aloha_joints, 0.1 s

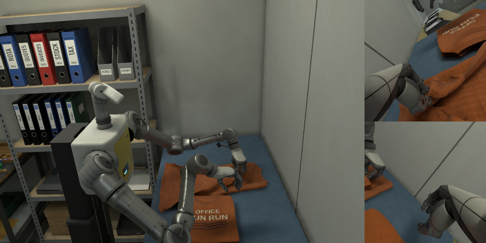R joints 46 25 -56 121 10 -88 61, 604 22 223, 24 8 -97, 92 30 26, 32, tips 15 27 134, 25 75 135, 6 75 135, -11 75 131. L joints 29 37 -6 83 69 -85 -50, 662 367 70, 0 0 -100, -45 89 0, 0, tips 16 -35 134, 24 -51 135, 5 -51 135, -11 -52 131. Torso joints 763. Base. Camera 544 -1156 1077, -11 91 -40, 99 9 -7
[0.511, 0.645, -0.100, 1.447, 1.199, -1.488, -0.875, 0.00, 0.016, -0.035, 0.134, 0.024, -0.051, 0.135, 0.005, -0.051, 0.135, -0.011, -0.052, 0.131, 0.806, 0.437, -0.985, 2.107, 0.173, -1.539, 1.061, 0.31, 0.015, 0.027, 0.134, 0.025, 0.075, 0.135, 0.006, 0.075, 0.135, -0.011, 0.075, 0.131, 0.763, 0.000, 0.000, 0.000]

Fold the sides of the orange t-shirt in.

[0.485, 0.639, -0.093, 1.435, 1.176, -1.449, -0.863, 0.00, 0.021, -0.075, 0.115, 0.019, -0.030, 0.123, 0.005, -0.039, 0.128, -0.011, -0.052, 0.131, 0.806, 0.437, -0.985, 2.106, 0.173, -1.538, 1.061, 0.31, 0.014, 0.026, 0.134, 0.025, 0.075, 0.135, 0.006, 0.075, 0.135, -0.011, 0.075, 0.131, 0.763, 0.000, 0.000, 0.000]
